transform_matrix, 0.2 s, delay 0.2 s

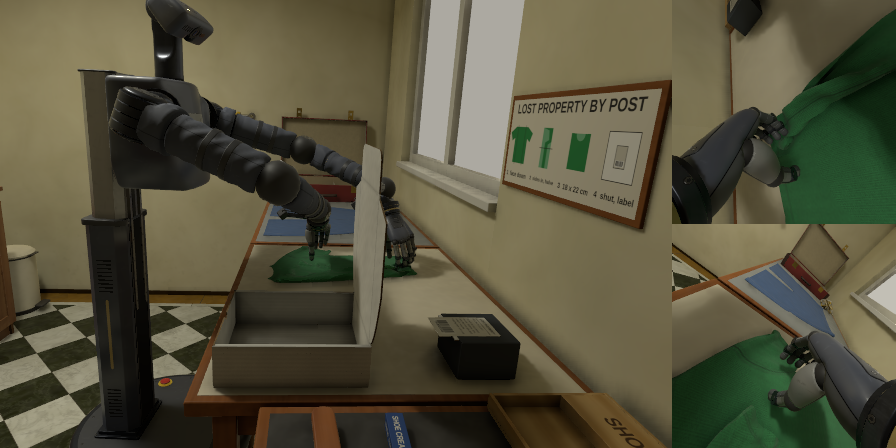R 428 150 33, -1 24 -97, -3 97 24, 52, tips 15 14 125, 21 80 125, 4 80 125, -12 81 122, -27 83 109. L 685 95 33, 10 22 -97, -34 92 17, 52, tips 15 -14 125, 21 -81 125, 4 -81 126, -13 -81 121, -28 -82 109. Base. Camera 495 -1186 442, 0 97 -23, 100 1 5
right matrix: -0.999 -0.033 -0.010 0.428 -0.035 0.971 0.237 0.150 0.002 0.237 -0.971 0.033; gripper: 0.052; thumb: 0.015 0.014 0.125; index: 0.021 0.080 0.125; middle: 0.004 0.080 0.125; ring: -0.012 0.081 0.122; little: -0.027 0.083 0.109
left matrix: -0.935 -0.340 0.103 0.685 -0.312 0.924 0.221 0.095 -0.171 0.175 -0.970 0.033; gripper: 0.052; thumb: 0.015 -0.014 0.125; index: 0.021 -0.081 0.125; middle: 0.004 -0.081 0.126; ring: -0.013 -0.081 0.121; little: -0.028 -0.082 0.109
base: 0.000 0.000 0.000

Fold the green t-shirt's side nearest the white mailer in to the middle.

right matrix: -0.999 -0.034 -0.010 0.428 -0.035 0.971 0.237 0.150 0.002 0.237 -0.971 0.033; thumb: 0.014 0.013 0.125; middle: 0.004 0.081 0.125
left matrix: -0.934 -0.341 0.108 0.685 -0.315 0.928 0.201 0.095 -0.169 0.153 -0.974 0.040; gripper: 0.048; thumb: 0.015 -0.018 0.124; index: 0.021 -0.078 0.125; middle: 0.004 -0.080 0.126; ring: -0.013 -0.076 0.121; little: -0.028 -0.078 0.109
